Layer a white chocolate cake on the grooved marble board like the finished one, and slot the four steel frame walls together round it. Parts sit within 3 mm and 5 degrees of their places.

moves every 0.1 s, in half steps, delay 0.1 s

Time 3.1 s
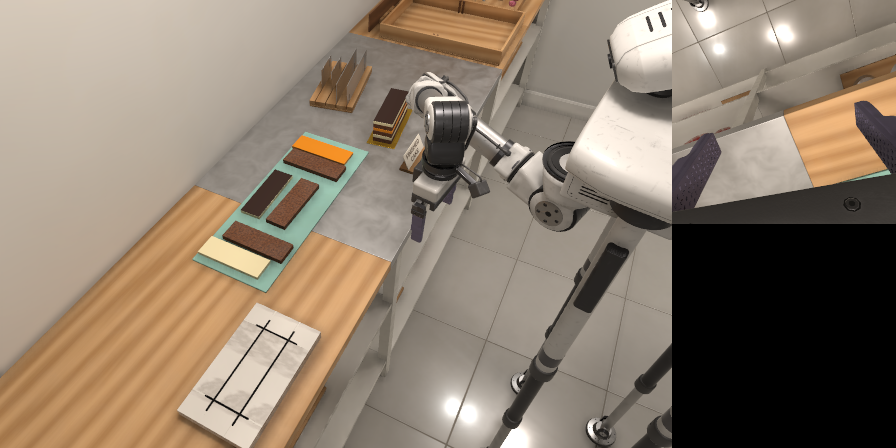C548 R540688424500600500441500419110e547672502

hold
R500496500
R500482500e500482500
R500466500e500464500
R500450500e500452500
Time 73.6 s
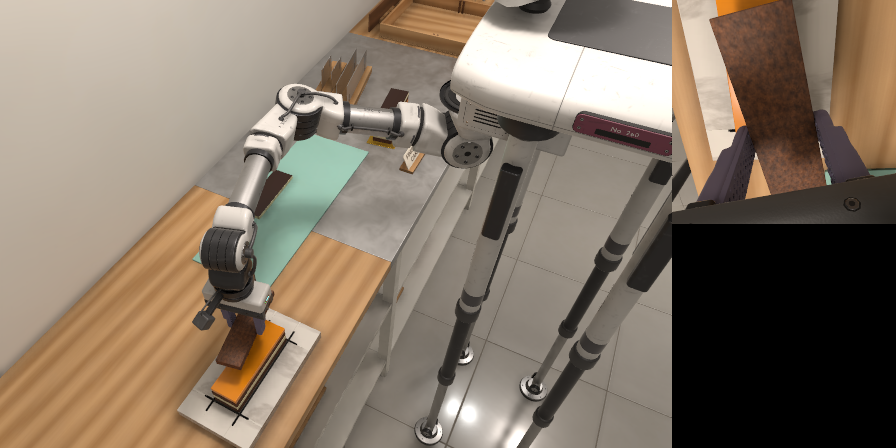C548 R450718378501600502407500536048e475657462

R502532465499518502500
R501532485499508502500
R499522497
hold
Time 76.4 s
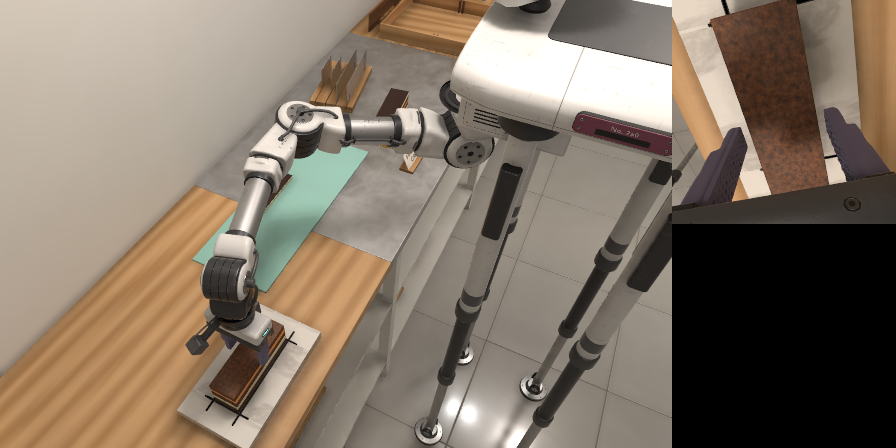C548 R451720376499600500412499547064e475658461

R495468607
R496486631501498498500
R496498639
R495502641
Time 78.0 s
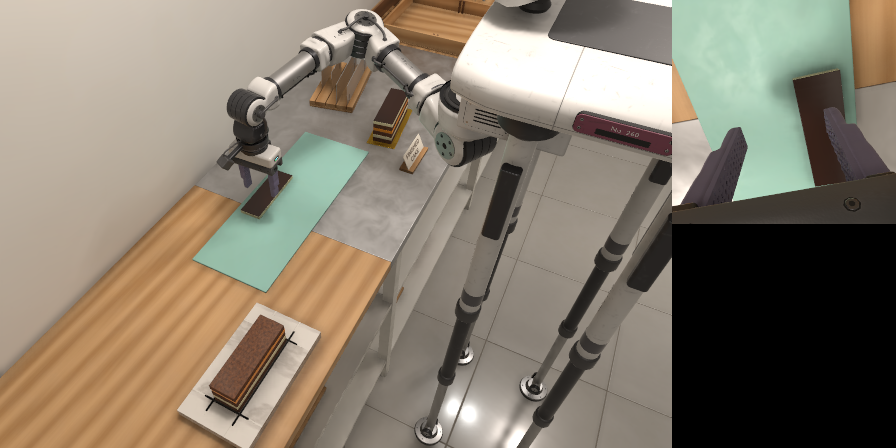C548 R448719483500600500410501544064e513656545

R497532589
R498542562
R498552539
R499558524
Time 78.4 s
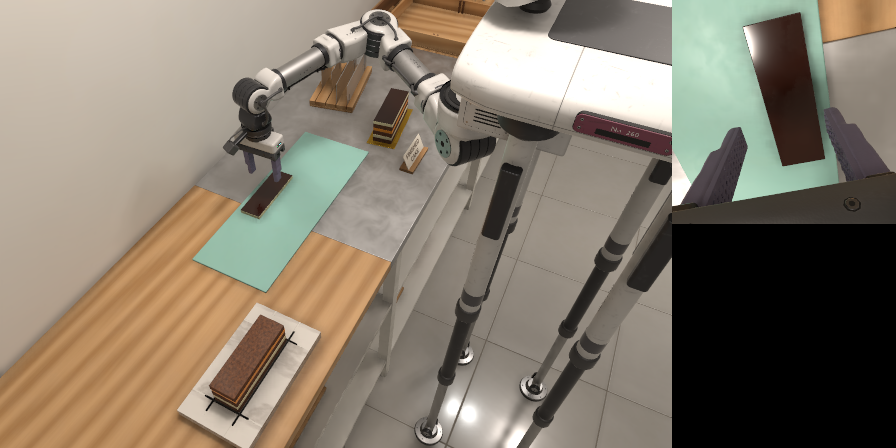C548 R448727498501600500410501544064e520661551

R498554513
R500542504
R500524500
hold
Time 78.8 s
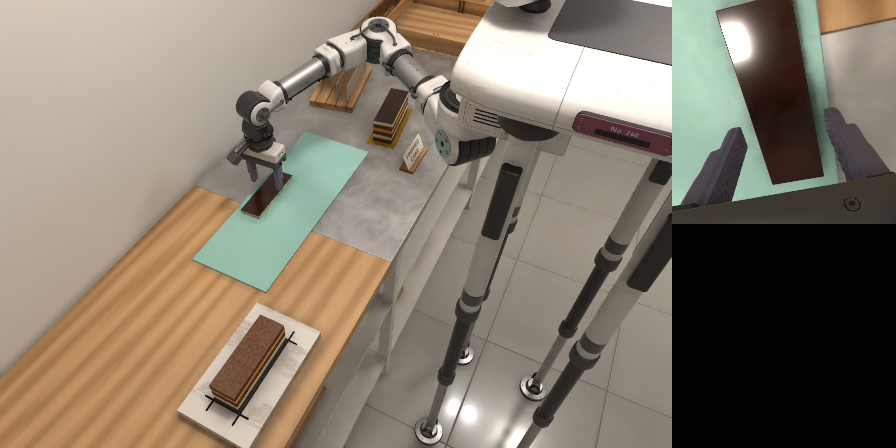C548 R448736499501600500410501544064e520665552

hold
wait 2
R501486503
R502472505
R504464506
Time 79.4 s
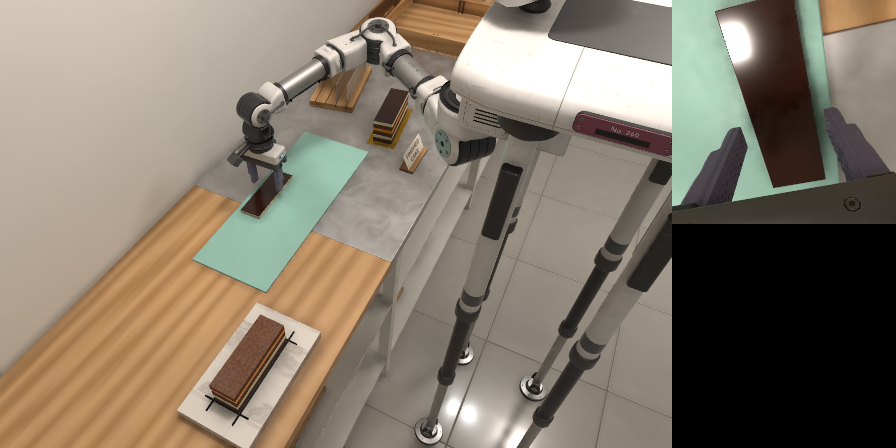C548 R448734500500600500410500544064e520663552

R504468505
R501482503
hold
R500500500500498500500
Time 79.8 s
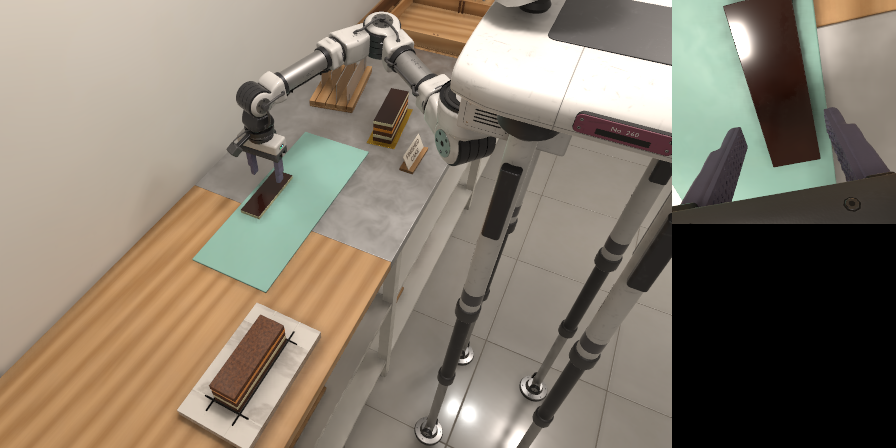C548 R448729501500600500410500544064e521661552

hold
hold
hold
R499514497500502500500
R499528497
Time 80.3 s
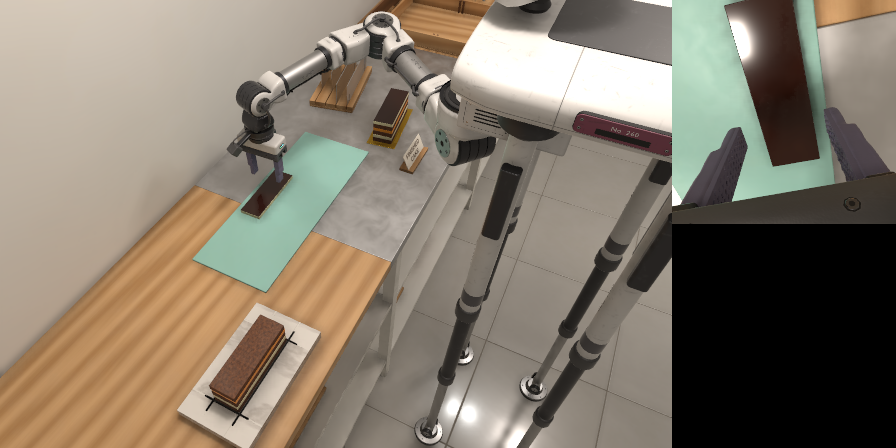C548 R448729501500600500410500544064e521662552

R499534497
R501530498500502500500
R501518498
R500508500
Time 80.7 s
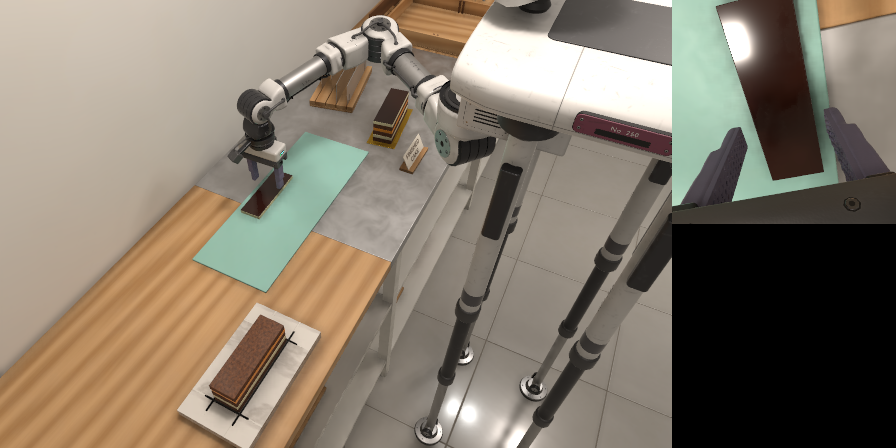C548 R448735500501600500411500545064e521664552

hold
hold
hold
R501502498
R499506497
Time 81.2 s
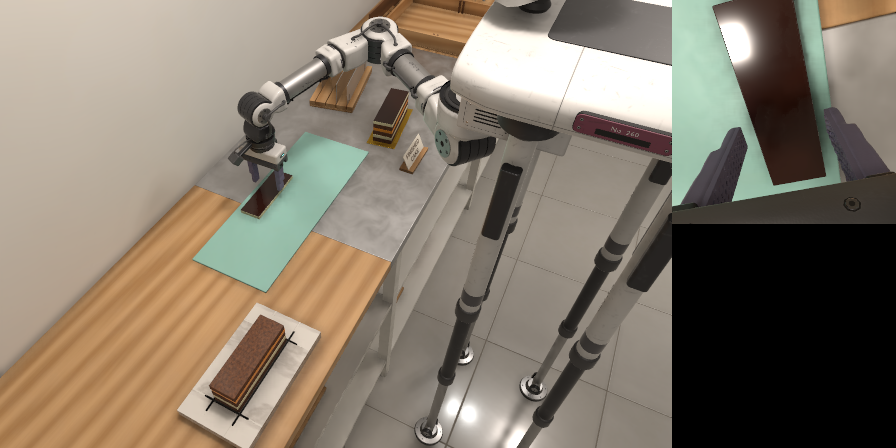C548 R448736500500600500411500545064e521665552

R497510496
R497512496
R499512497
R499510497
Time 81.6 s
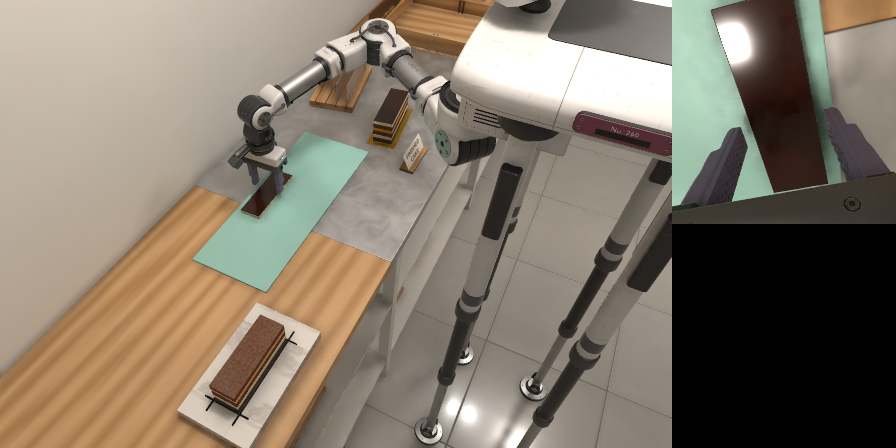C548 R448738499500600500411500545064e520666552

R497510496
R498510495
R498512495
R499512497
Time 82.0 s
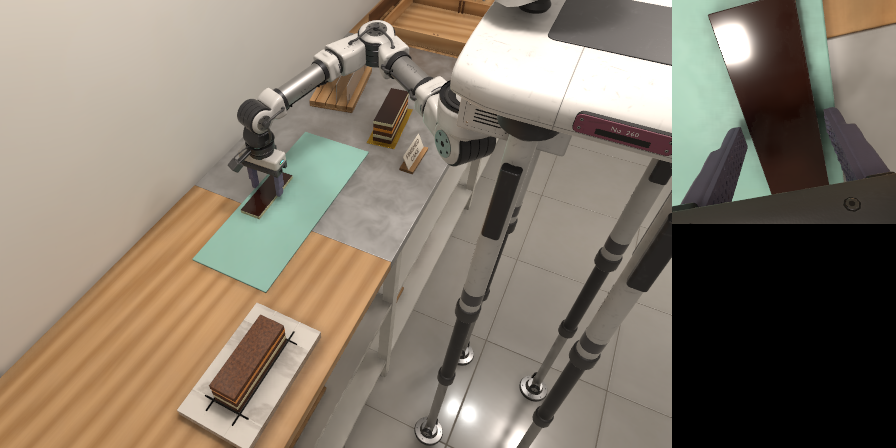C548 R448740498500600500411500545064e519667551

R499512497500500500497
R497510496500500500496
R497508496
hold
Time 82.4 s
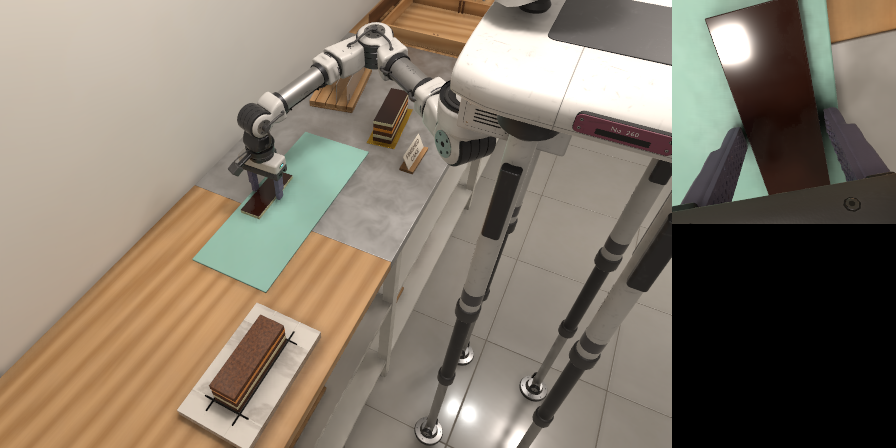C548 R447742498501600500411500545060e518668551

hold
R500500500500500500497
hold
R500500500500500500497
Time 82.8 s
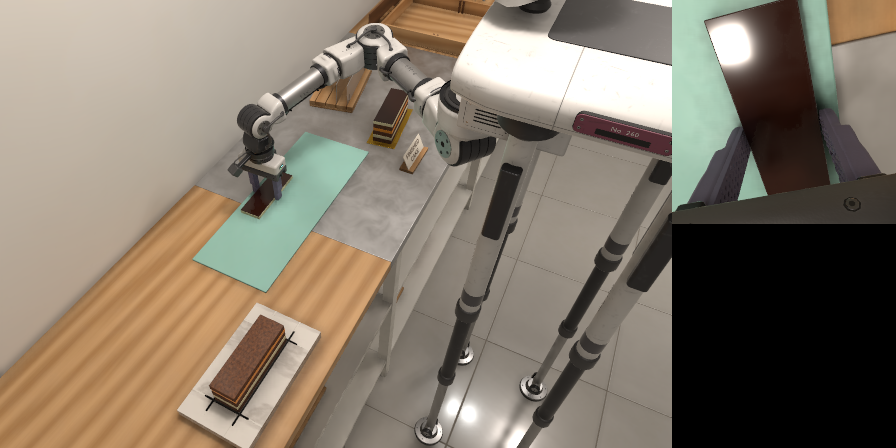C548 R447743498501600500411500545057e518668551

hold
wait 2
R500500500500500500497
R500500500500500500496
hold
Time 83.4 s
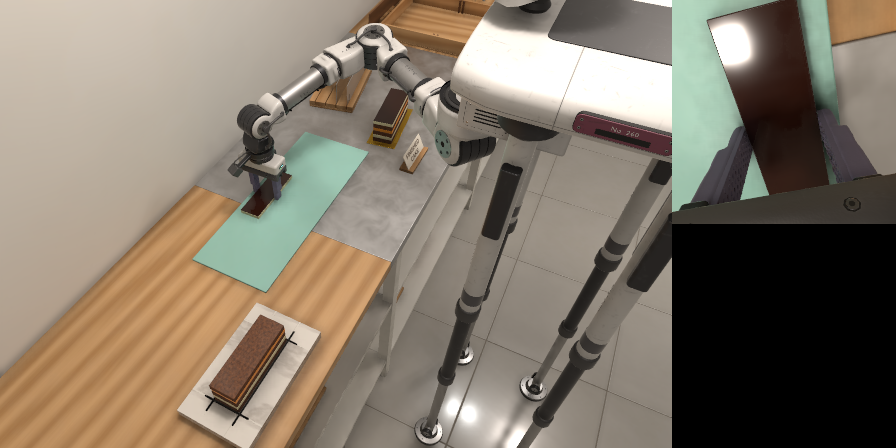C548 R447743498501600500411500545052e518668551

hold
hold
hold
hold
R500500500500500500497
R500500500500500500496
R500500500500500500509
hold
hold
R500500500500500500497
R500500500500500500509
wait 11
R500498500
R500496500
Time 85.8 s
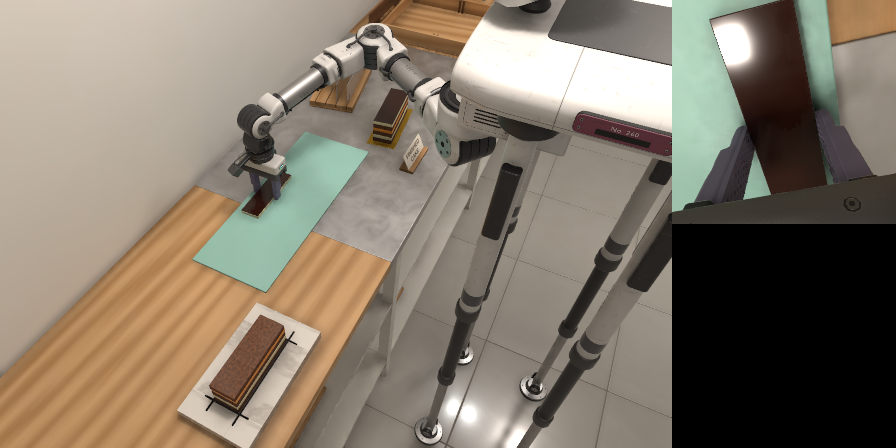C548 R447742498500600500411500545050e518668551

R500492500
hold
R500496500
hold
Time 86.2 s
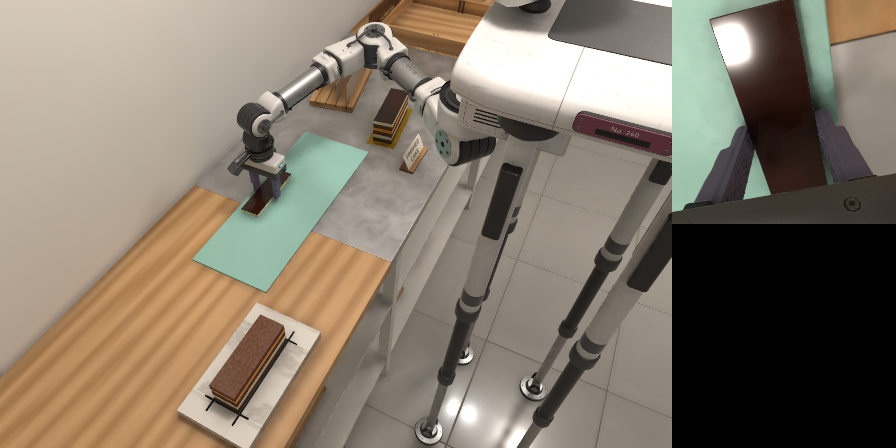C548 R447741498500600500411500545050e518667551

hold
R500482500
R501462498e503486499
R500430496e505472498
R501410485
R502400456
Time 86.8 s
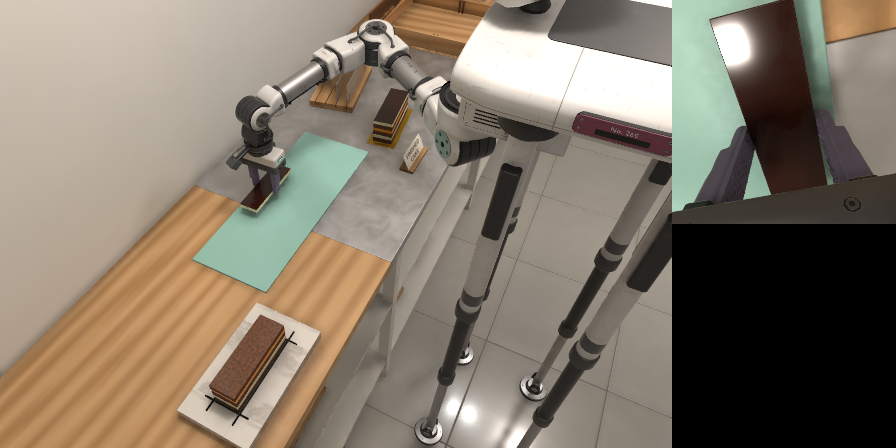C548 R447732497500600500411500545050e519662550

R505410420
R504440387
R506470370500500500500
R505490363
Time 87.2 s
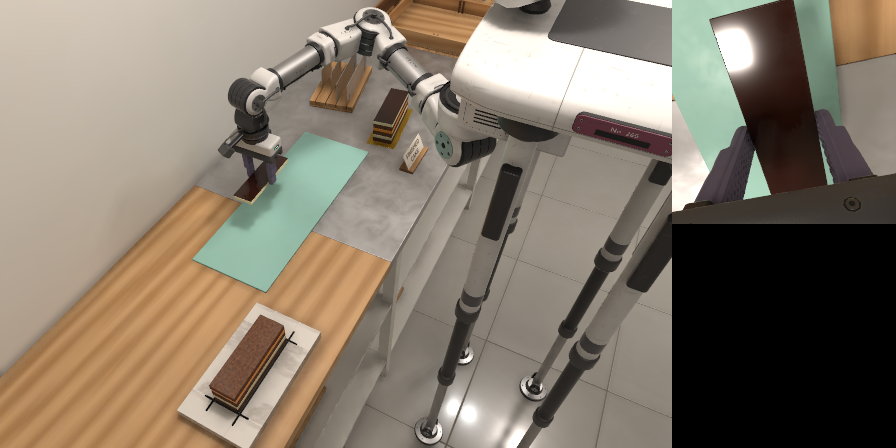C548 R448716480500600501411500545050e509654542

R506496361
R504496361
R506496361500502500500
R506496361
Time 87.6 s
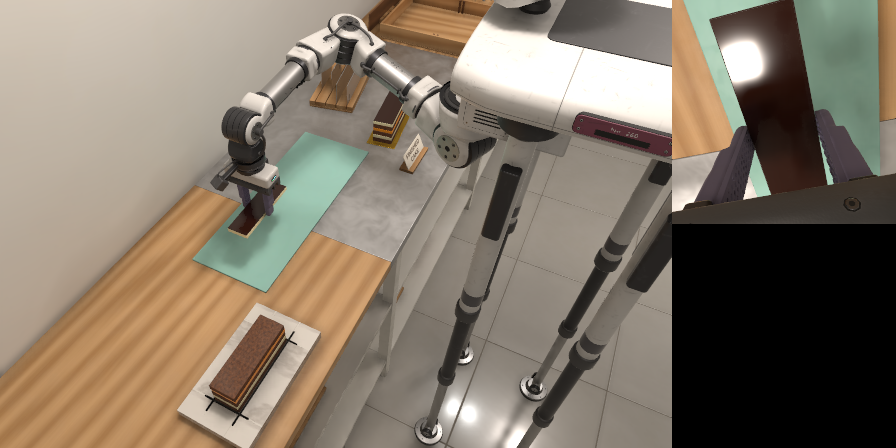C548 R448715452500600501411500545050e494652525

R505496363
R505496363
R505496363
R506496361
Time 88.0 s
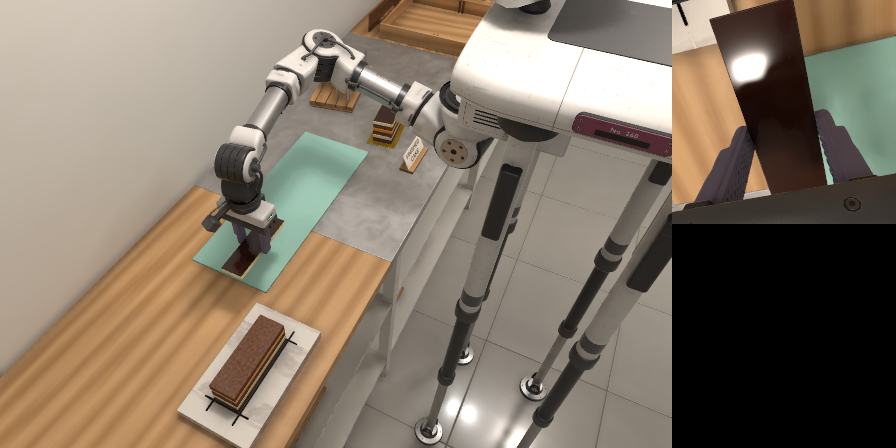C548 R449715424501600501411500546050e482651503

R506494361
R506494361
R504496365
R503500376499502502500
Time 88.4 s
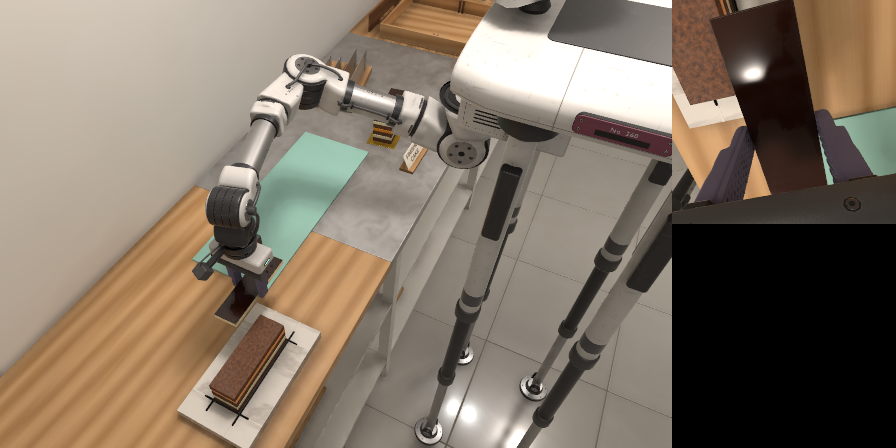C548 R450714396501600501411500546050e476652478

R504506392
R503516416
R501526437
R498534465
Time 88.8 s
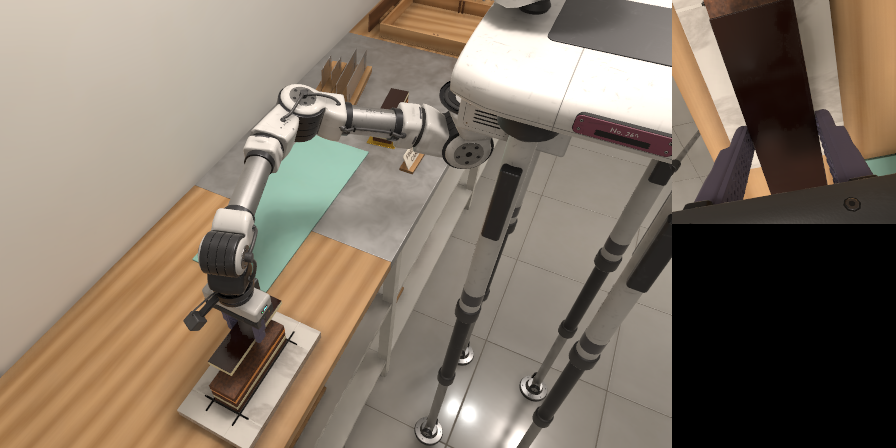C548 R451716375500600501412499547050e476655459

R498532486
R499520497
hold
hold
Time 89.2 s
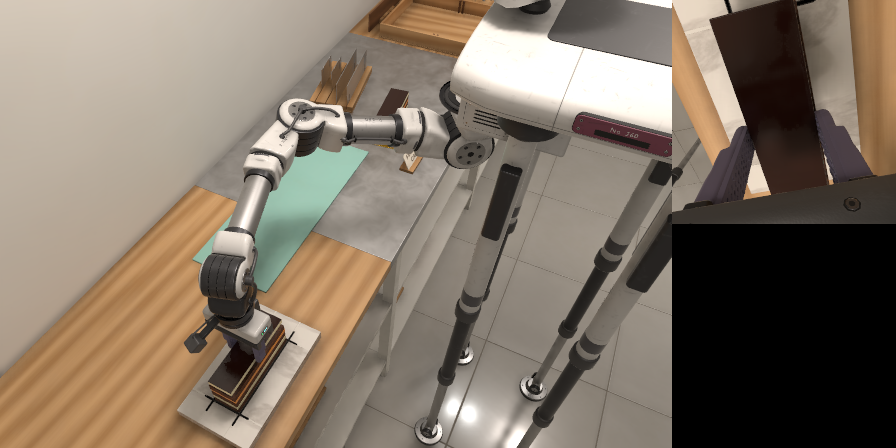C548 R451722372500600501412499547050e476658458

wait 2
R500504500
R500508500
R500510500
R500508500
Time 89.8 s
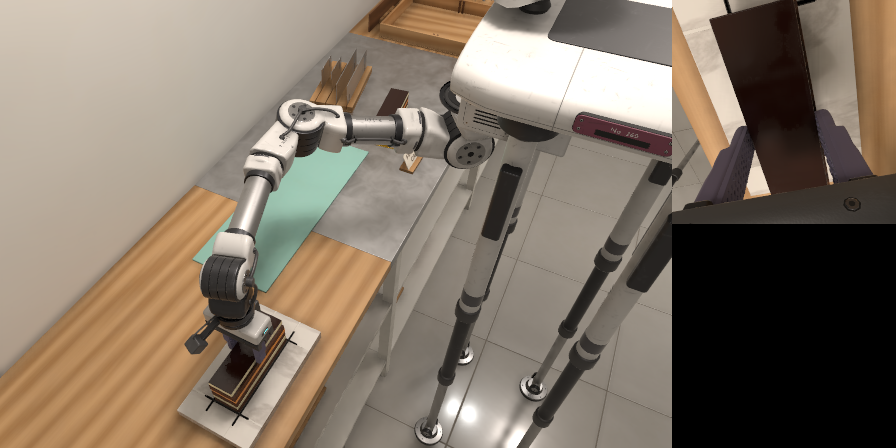C548 R451723372500600501412499547050e475658458

hold
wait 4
R500500500500500500514
hold
hold
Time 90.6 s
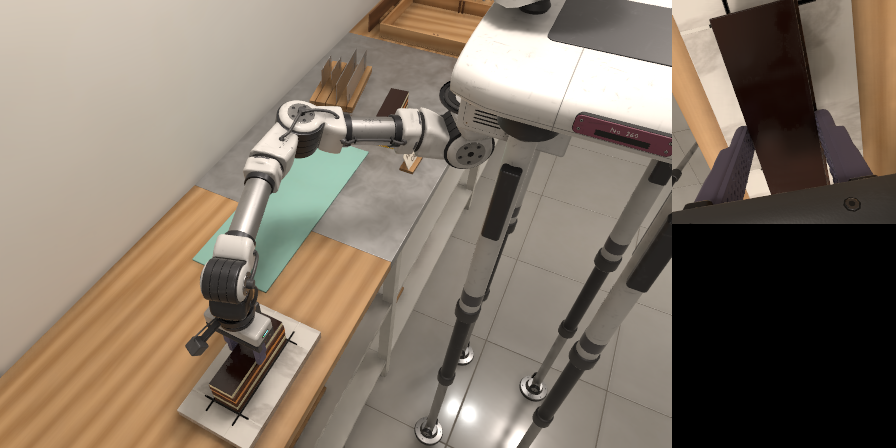C548 R451724372500600501412499547050e475659458

hold
hold
hold
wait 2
R501484503
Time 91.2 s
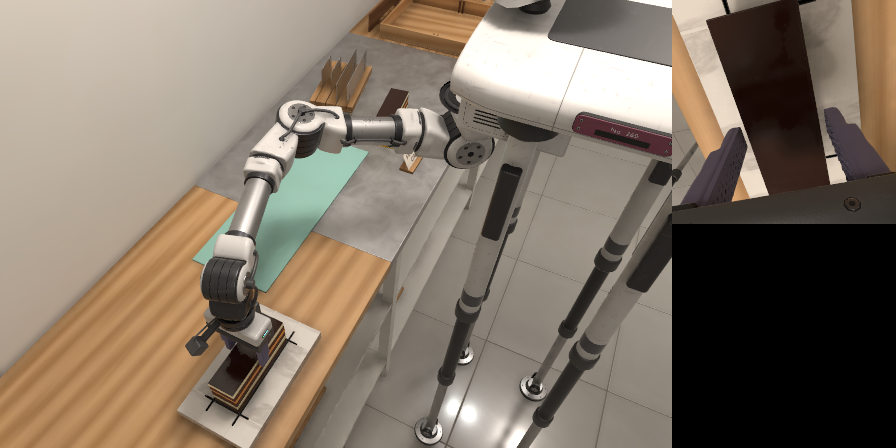C548 R451723372500600501412499547064e475659458

R503466508500504500540
R505454539500520500540
R509456574500538500540
R511468609500554500540
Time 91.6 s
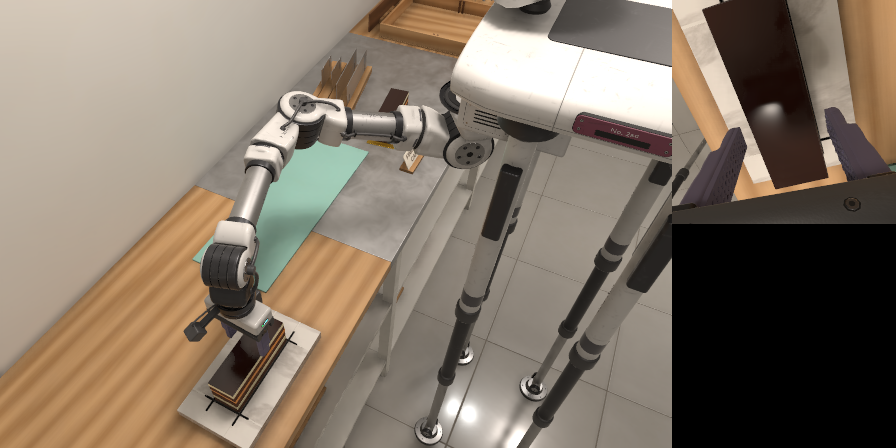C548 R452716379500600501419499558080e476653465

R515484629501566498530
R518496640501572498500e518474635
R519500642501572498500e521502639
R517500641501572498500e531506637
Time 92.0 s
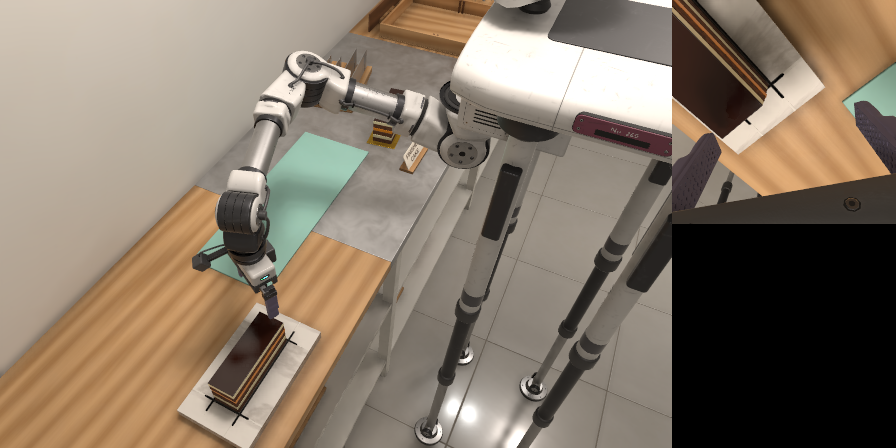C548 R455713406500600501454499589110e479648492

R517500641501572498500e547494632
R517498641501572498500e553506628
R517498641501572498500e561516626
R517500641501574498500e574506619
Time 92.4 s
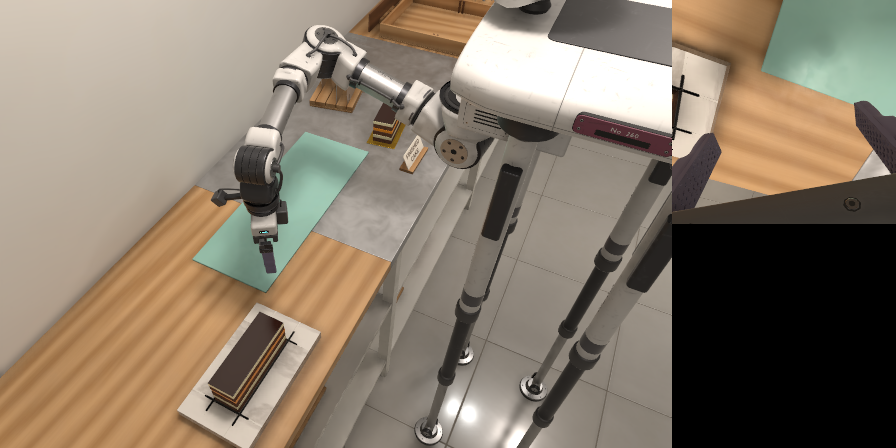C548 R460713438501600500509500600110e490650518

R517500641501574498500e589490611
R518498640500572500500e600486603
R517498639500570500500e605486590
R517500639501572498500e609490581
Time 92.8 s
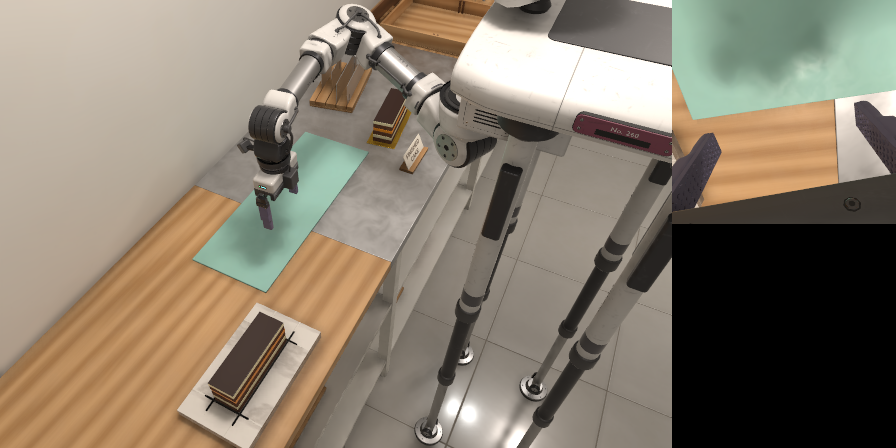C548 R463713463500600499551501586110e509648540

R518498640501572498500e611492568
R518498640501572498500e608518566
R517498639501570498500e602532559
R516500641501570498500e602522546
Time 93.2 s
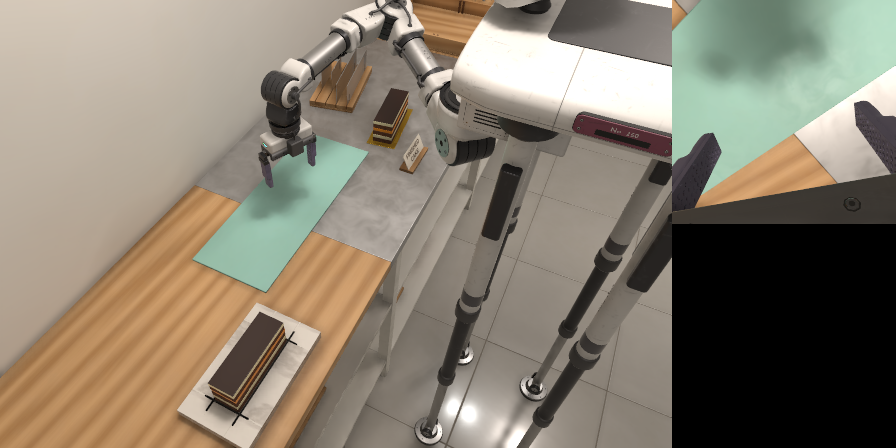C548 R467712491501600499587500550110e532650553

R516498641503570499500e603502532
R517496639502572501500
R517498639502572501500
R517500639501572498500
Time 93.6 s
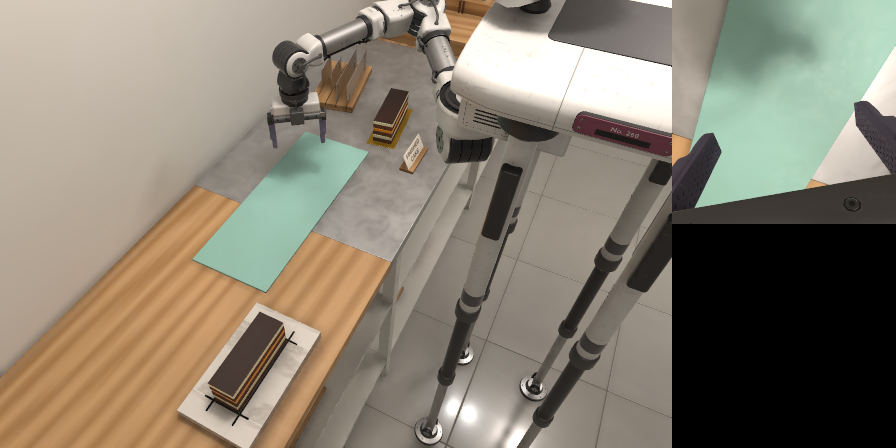C548 R471712519500600499600500501110e552650558

R517498639501570498500
R517496639503570499500
R518496640502570501500e545500500
R517498639502572501500e536502500
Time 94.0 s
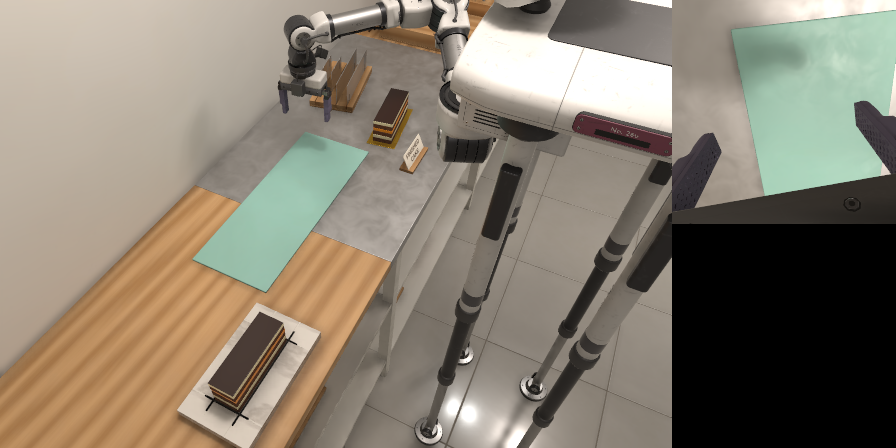C548 R474711547500600499588499453110e563649559

R516500641500572500500e524504501
R516498641502572501500e511502501
R517496639502570501500
R517496639502570501500
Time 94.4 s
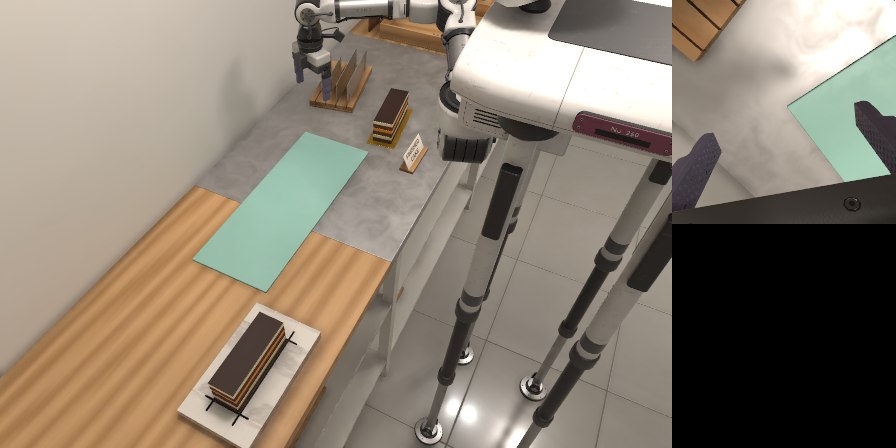C548 R479711576500600499554499416110e567650559

R515496638500570500500
R515498638500572500500
R515498638503570499500
R513502628503564499500
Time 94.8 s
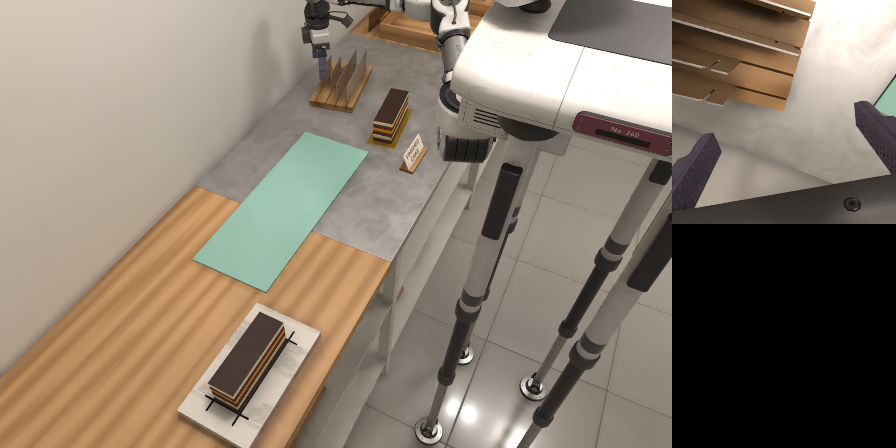C548 R483711604500600499507499400110e561652560

R511508611502556501500
R507518587502544501500
R505526565502532501500
R499534538503518499500
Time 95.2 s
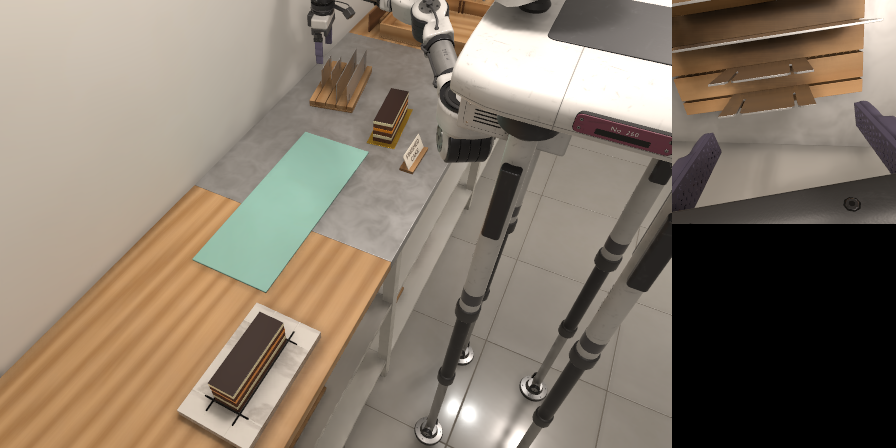C548 R485715624500600499472499404110e550658560

R499536515503508499500
R498522504
R500508500500500500500
hold
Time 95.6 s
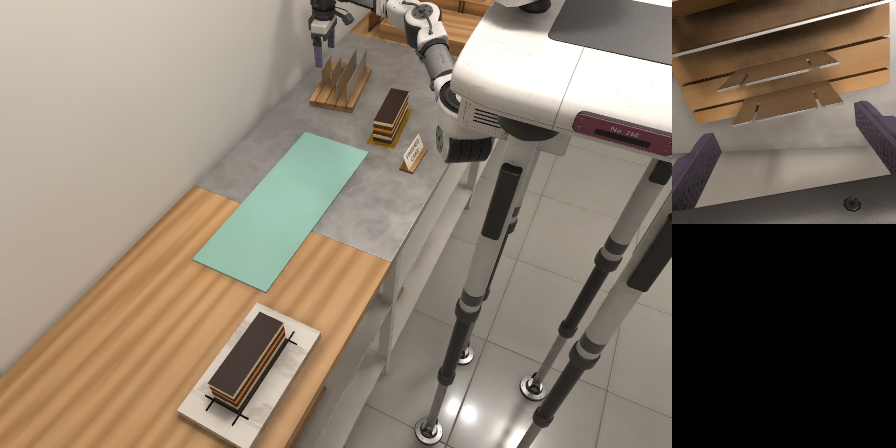C548 R485719625500600500470500405110e548660560

hold
hold
R498516499
R501534498
R503554499
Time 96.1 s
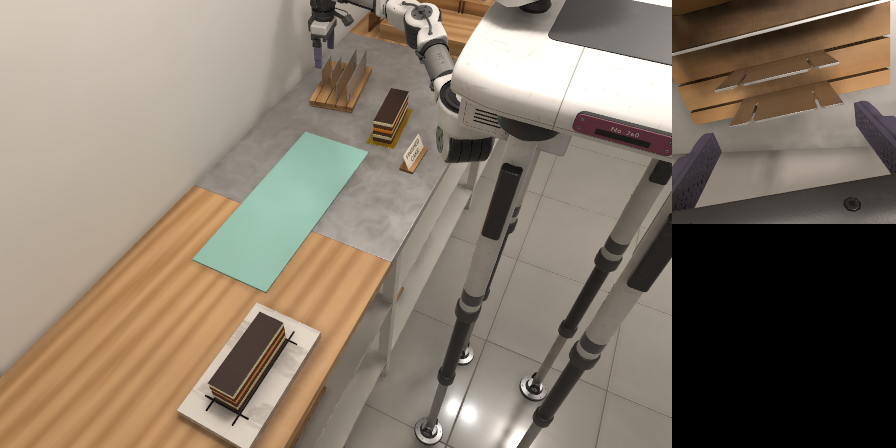C548 R485723625500600500470500405110e549662561

R504560497
R502556496
R501542498
R500524500
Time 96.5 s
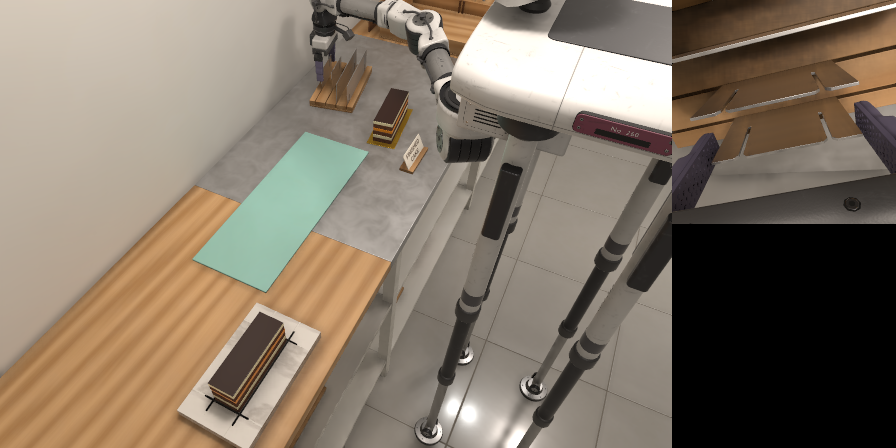C548 R486733624500600500470500405110e550666562

hold
hold
R500498500500500500493
hold
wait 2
